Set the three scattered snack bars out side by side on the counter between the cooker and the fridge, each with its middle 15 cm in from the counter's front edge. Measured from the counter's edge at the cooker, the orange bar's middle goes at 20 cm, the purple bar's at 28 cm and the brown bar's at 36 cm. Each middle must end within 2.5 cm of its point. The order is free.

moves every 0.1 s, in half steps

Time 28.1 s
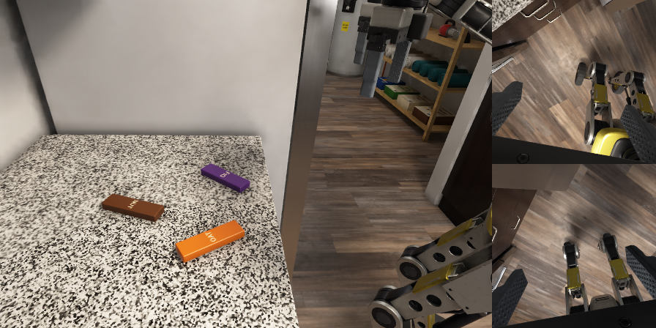C532 R582549458500600500567500574110e641514494 L563545386500600500567500574110e575507316

L500500500500500500460
L494504498500494500460
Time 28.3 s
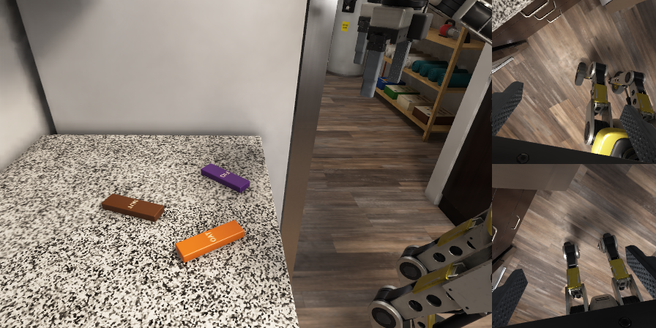C532 R582549458500600500567500574110e641514494 L563545386500600500567500575093e575507316

L486510492500484500460
L470524484500474500488
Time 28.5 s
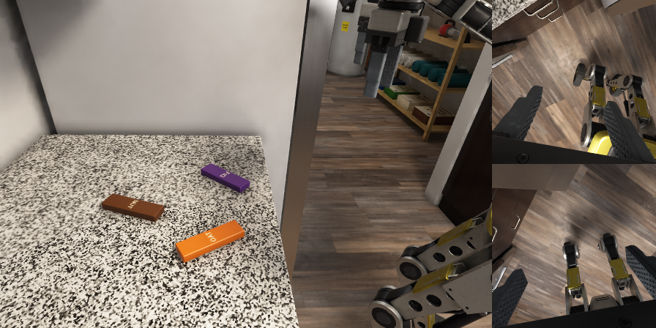C532 R582549459500600500567500574110e641514494 L561547384500600500561500579065e574508316

L452538475500468500500
L437550469500464500500
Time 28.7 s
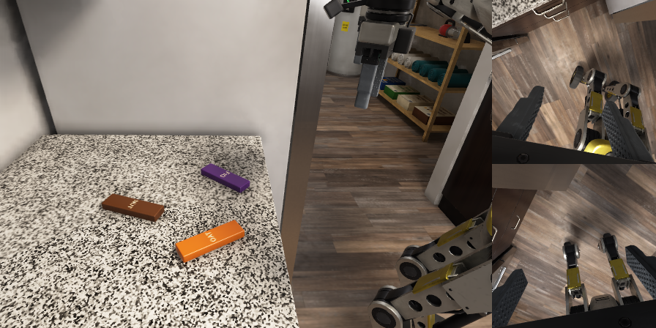C532 R582549459500600500567500574110e641514494 L555551382500600500550500586065e573512314

L426556465500462500500e492542482
L423560462500462500500e499532485
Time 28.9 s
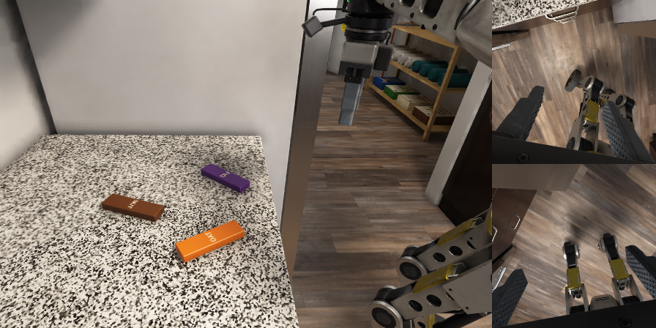C532 R582549458500600500567500574110e641514494 L546558378501600500537499593065e572517312

L421560459499462502500e499530487
L421560461499462502500e493534491
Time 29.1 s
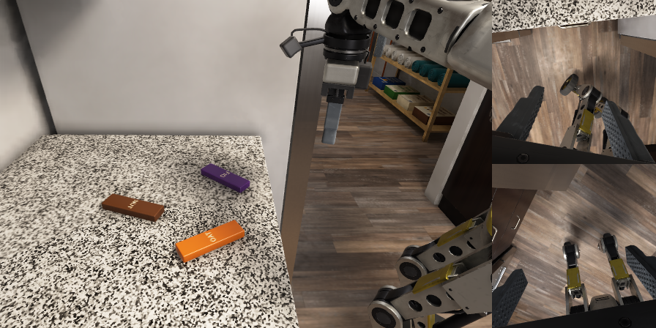C532 R582549458500600500567500574110e641514494 L538564373501600500524499597065e571521311

L421562461499462502500e491528496
L421562461499462502500
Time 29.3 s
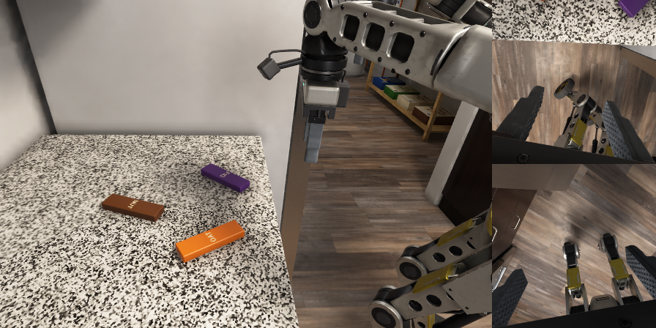C532 R582549458500600500567500574110e641514494 L530571369501600500510500599065e570524310

L421560461499462502500
L421560461499462502500
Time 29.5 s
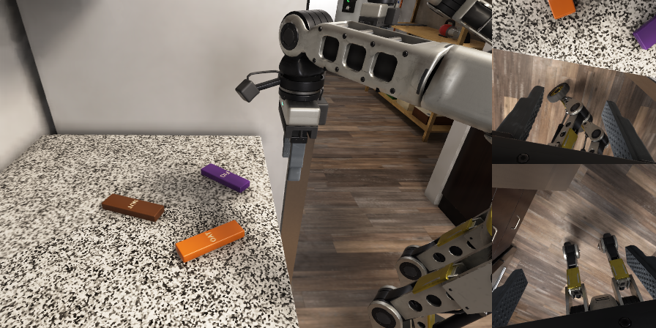C532 R582549458500600500567500574110e641514494 L521577365501600500496500600065e569527311

L419560460499462502500
L423558462499464502500
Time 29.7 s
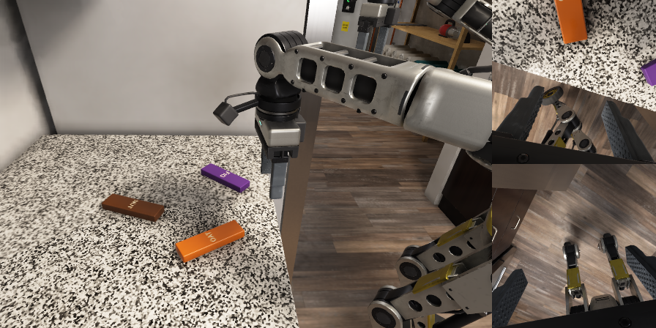C532 R582549458500600500567500574110e641514494 L513584361501600500482500598065e566530312

L428554464499466502500e476524517
L432552465499468502500e477484527
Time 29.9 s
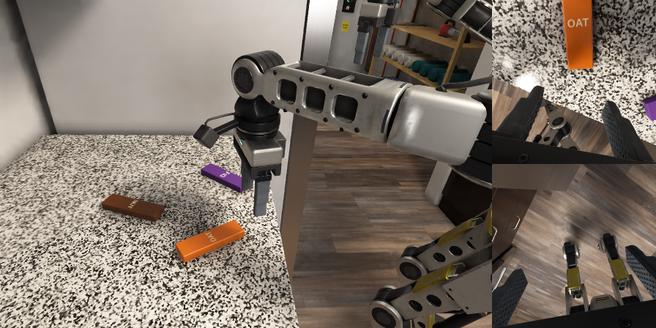C532 R582549458500600500567500574110e641514494 L506590357501600500470500595065e564534313

L435548469499466502500
L439542475499466502500
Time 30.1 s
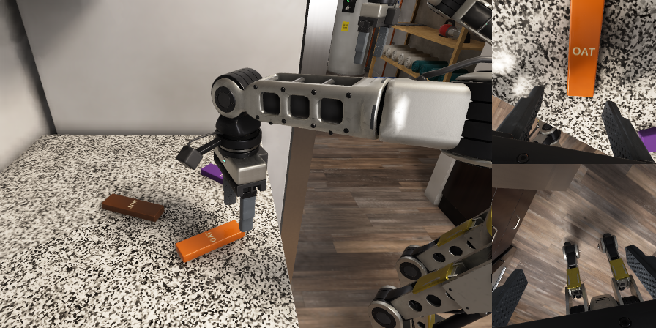C532 R582549459500600500567500574110e641514494 L499595354501600500458501591065e561530317

L455530483501470503500
L472516489501478503500
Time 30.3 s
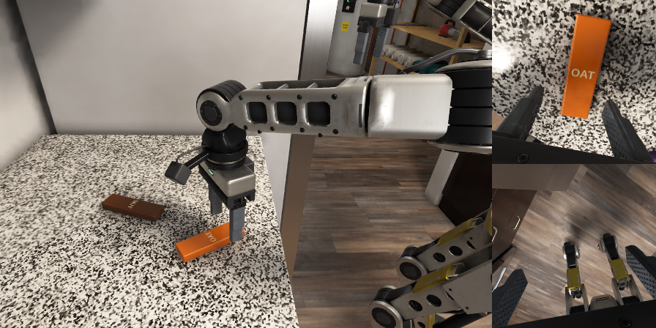C532 R582549459500600500567500574110e641514494 L495598352501600500449500586065e559529321

L486504497501488503500
hold
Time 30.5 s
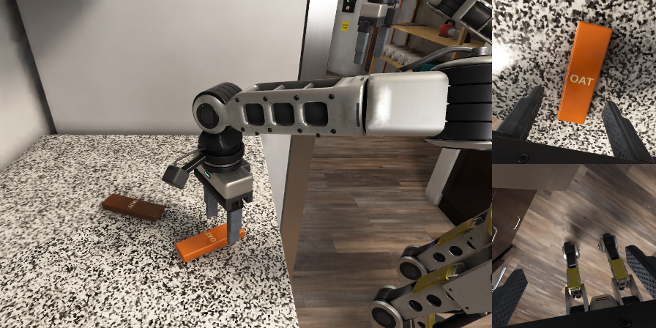C532 R582549458500600500567500574110e641514494 L494598352500600500446500584065e558529322

hold
hold
L487518495
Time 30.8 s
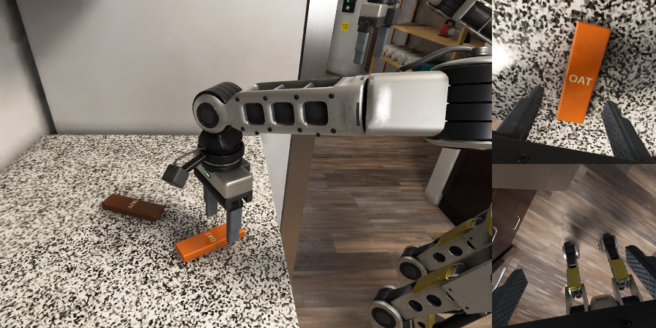C532 R582549458500600500567500574110e641514494 L494598352500600500446500584065e558528322

L474534490
L476536489
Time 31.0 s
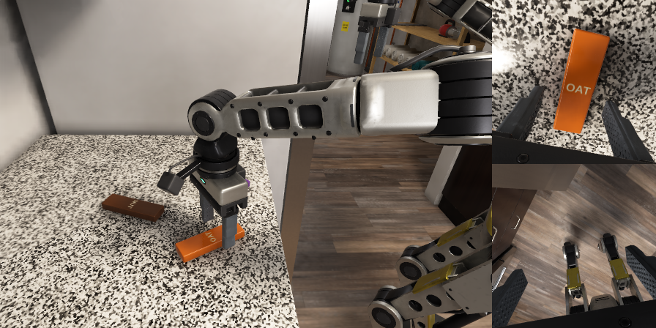C532 R582549458500600500567500574110e641514494 L491602351500600500446500584065e556529324

L485524494
L494512498
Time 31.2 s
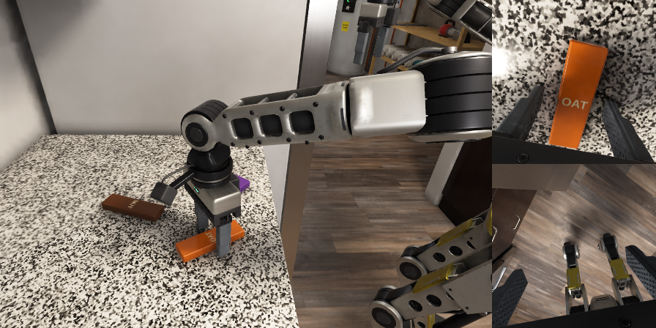C532 R582549458500600500567500574110e641514494 L490605350500600500446500584065e555529326

hold
hold
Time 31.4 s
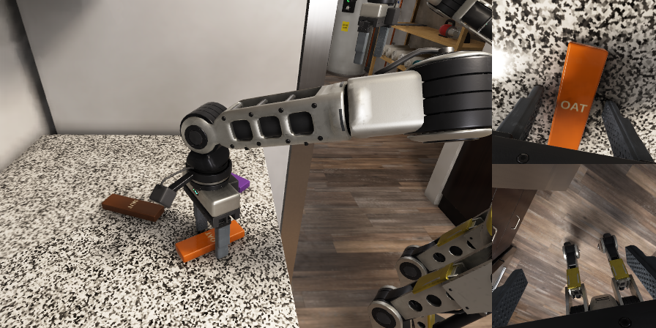C532 R582549458500600500567500574110e641514494 L489605350500600500446500584065e554529326

L500500500500500500460
L500500500500500500460
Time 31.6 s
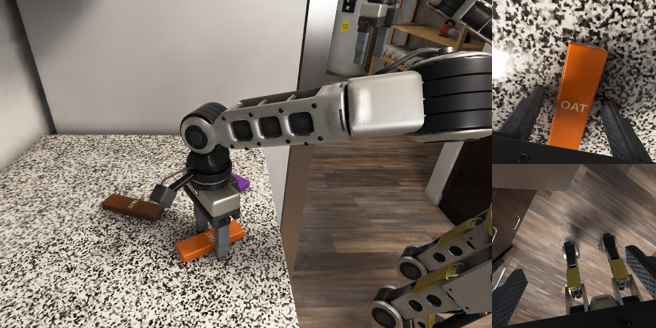C532 R582549458500600500567500574110e641514494 L489605350500600500446500584048e554529326

L500500500500500500460
L500500500500500500490
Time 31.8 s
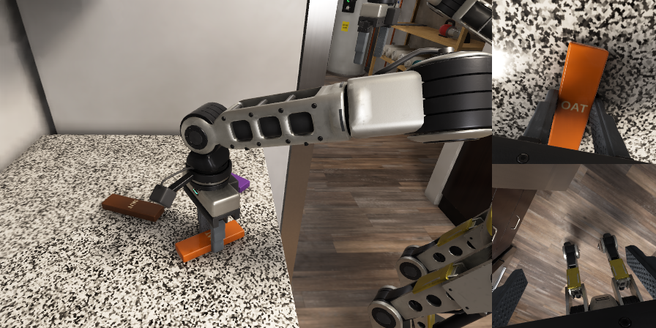C532 R582549458500600500567500574110e641514494 L489605350500600500446500584035e554529326

L500496500500500500490
L500480500500500500490
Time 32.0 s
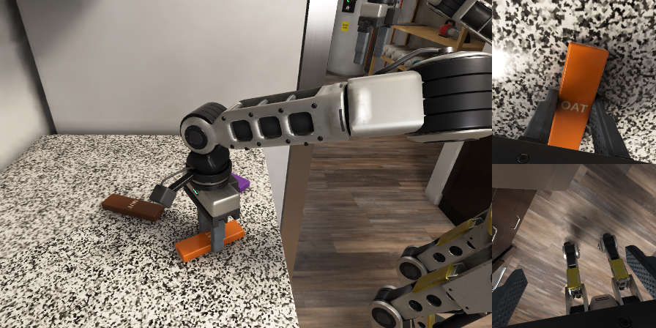C532 R582549458500600500567500574110e641514494 L489605350500600500446500584035e554529326

L500462500
L500452500
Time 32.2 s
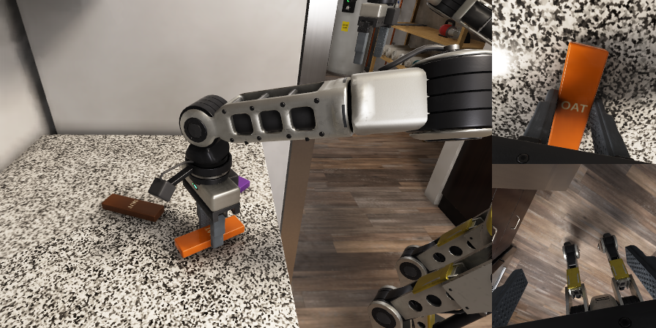C532 R582549458500600500567500574110e641514494 L489601350500600501446499584035e555528326

L500450500
L500468500
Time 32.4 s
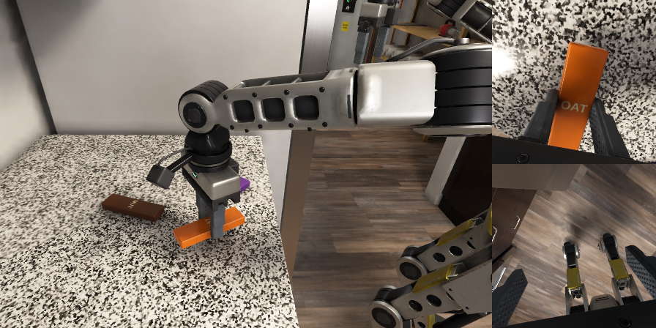C532 R582549458500600500567500574110e641514494 L489596350500600500446500584035e556527325

L500488500
hold
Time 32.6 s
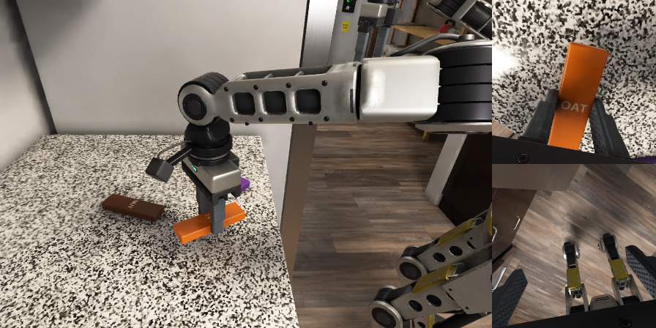C532 R582549458500600500567500574110e641514494 L489594350500600500446500584035e556526325

hold
L498500499500510500500
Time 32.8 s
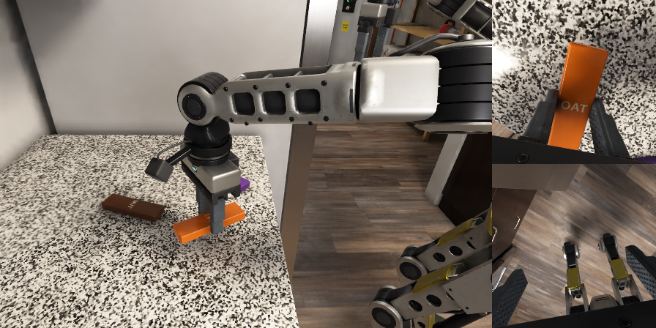C532 R582549458500600500567500574110e641514494 L489595350500600500447500585035e556526325

L497500497500518500500
L495500490500524500500
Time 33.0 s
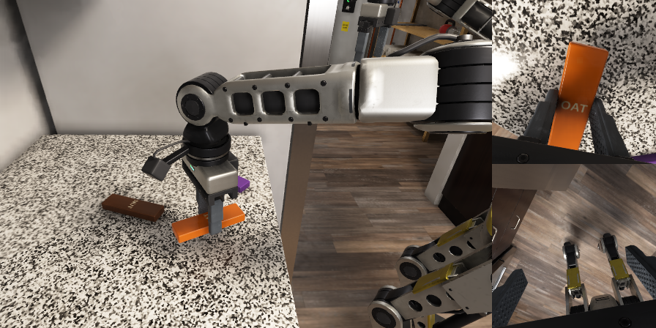C532 R582549458500600500567500574110e641514494 L489594349500600500454500589035e556526325

L493500485500530500500
L490500481500532500500
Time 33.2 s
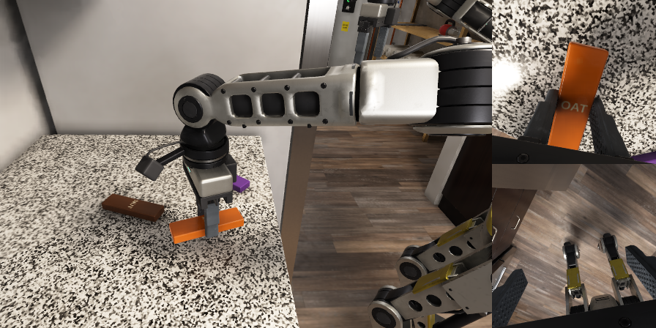C532 R582549458500600500567500574110e641514494 L488595348500600500464500593035e556527325

L488502480498532499500
L489510483498532499500
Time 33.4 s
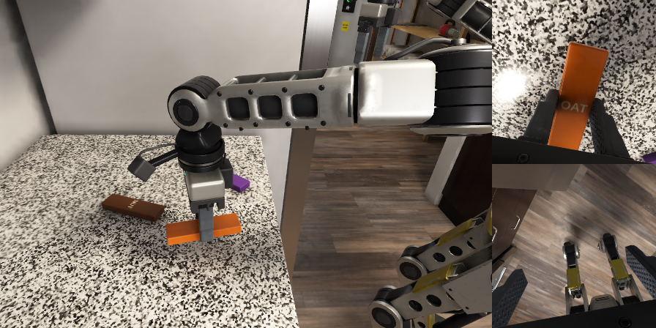C532 R582549458500600500567500574110e641514494 L487595345500600500476500597035e555527326

L490520486500532500500
L494534489500528500500
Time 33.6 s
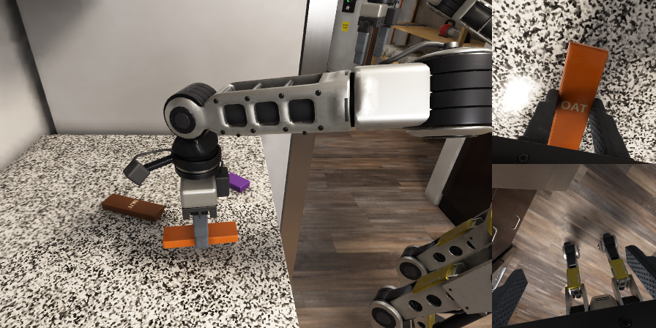C532 R582549458500600500567500574110e641514494 L486598344500600500487500599035e555528327

L497542492500522500500
L497536497499512502500
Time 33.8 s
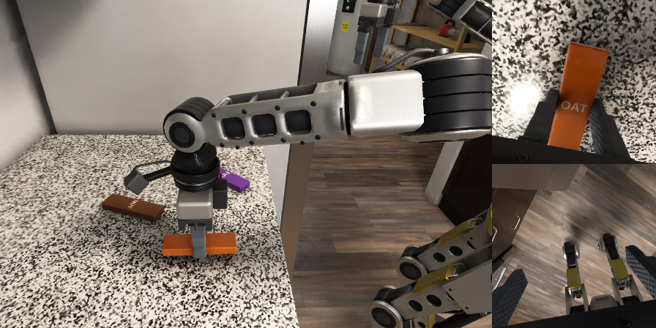C532 R582549458500600500567500574110e641514494 L486602343500600500494500600035e554530327

L499524497
L500514500
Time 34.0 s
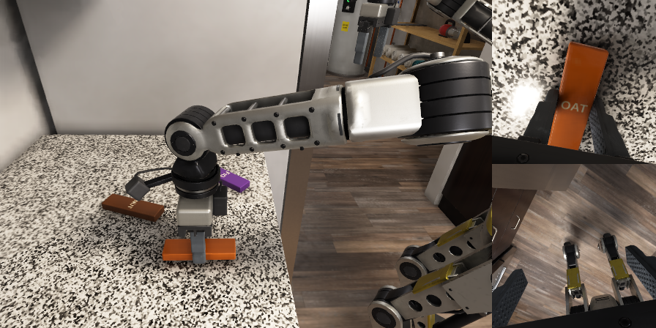C532 R582549458500600500567500574110e641514494 L485605343500600500495500600035e553531327

L500508500501500498531
hold
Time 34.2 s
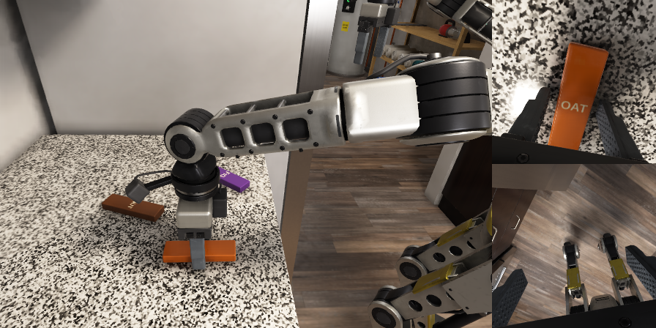C532 R582549458500600500567500574110e641514494 L485605343501600500495500600065e553531328

L502500501500500500500
hold
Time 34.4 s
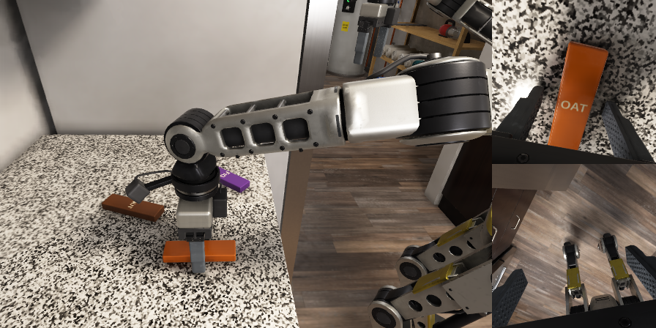C532 R582549458500600500567500574110e641514494 L486605343500600500495500600066e553531328

L500500500
hold
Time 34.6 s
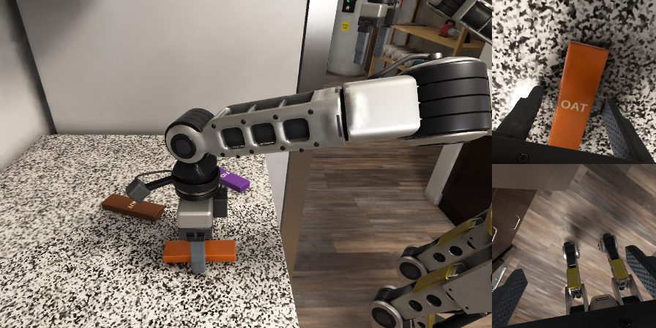C532 R582549458500600500567500574110e641514494 L486605343500600500495500600066e553531328

hold
hold
L500480500501506503500
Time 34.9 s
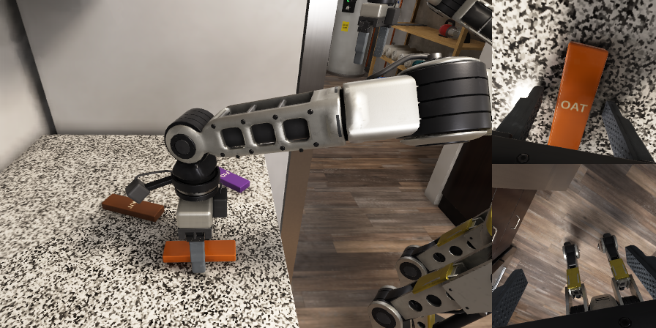C532 R582549458500600500567500574110e641514494 L485605343500600500495500600066e553531328

L499460502500514506500
L503454510499520508500
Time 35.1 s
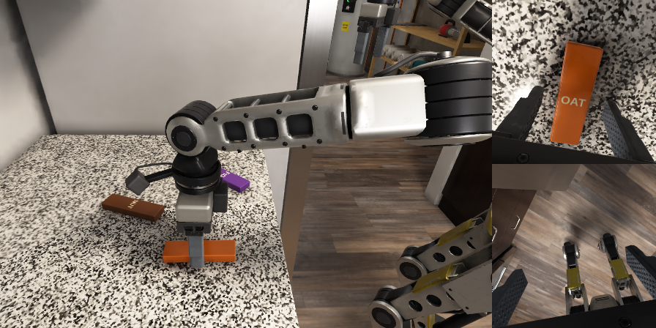C532 R582549458500600500567500574110e641514494 L485601344498600500500500600066e555530326

L506464524501524509500
L510472547501526509500
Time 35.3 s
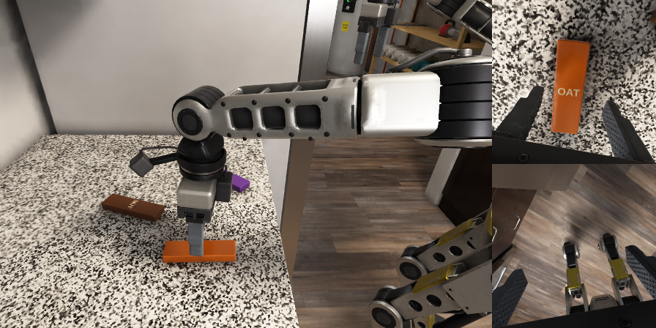C532 R582549458500600500567500574110e641514494 L486597346494600501509500600066e556529323

L513476567501526509500
L517480584501526509500e501490503
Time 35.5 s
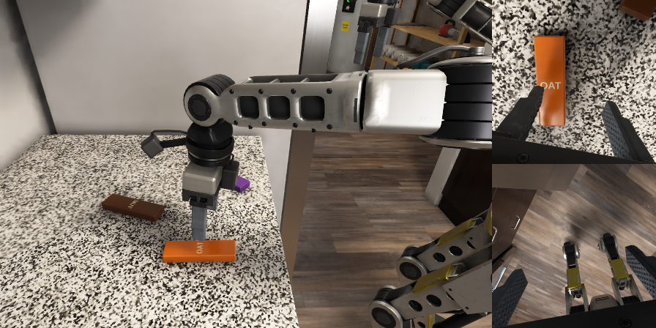C532 R582549458500600500567500574110e641514494 L487594353491600501519500598066e557528323

L518484593503526510500
L519492595503526508500
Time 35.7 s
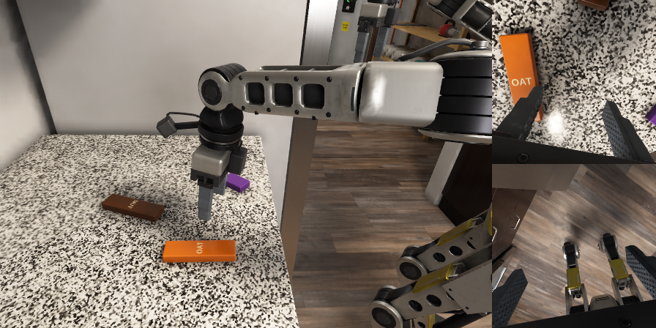C532 R582549458500600500567500574110e641514494 L489593363488599503528500596066e557527324

L520498598503526508500
L520504598505526508500
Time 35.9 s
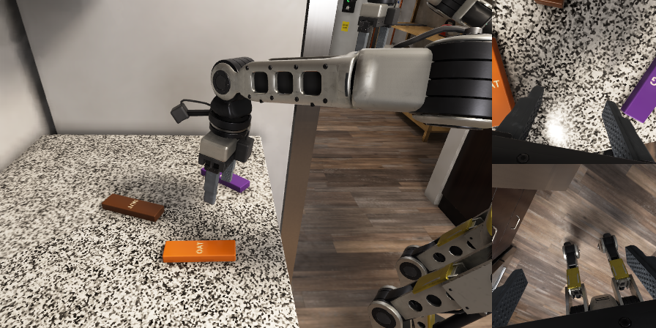C532 R582549458500600500567500574110e641514494 L492592373485599505537501593066e556524327

L521510596505526508500
L518516586505526508500
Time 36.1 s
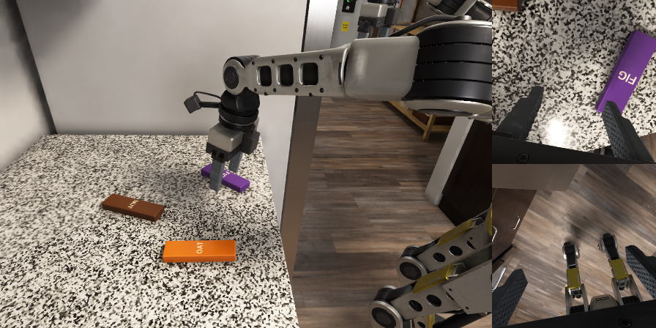C532 R582549458500600500567500574110e641514494 L494593383483598508546500589066e554522330

L516520577505524508500
L511520556506520507500
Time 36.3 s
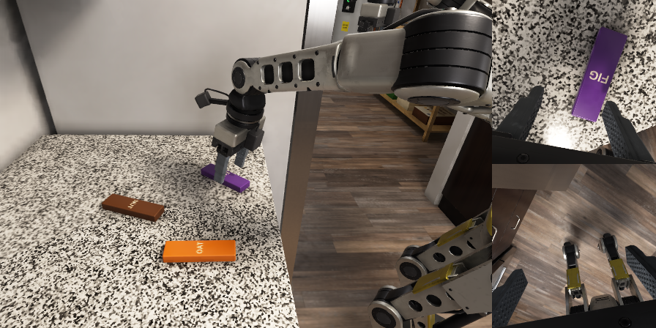C532 R582549459500600500567500574110e641514494 L496595392481597512554501584066e553521334

L508516535505518504500
L503510514
